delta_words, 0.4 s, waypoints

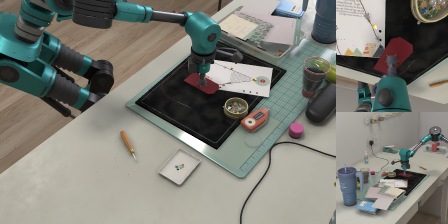R 76 832 904, 0 100 0, 7 0 -100, 0. Camera 876, -2 72 69, 100 3 0

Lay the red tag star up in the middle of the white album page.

R right 78 up 6 away 46 tipaway 0
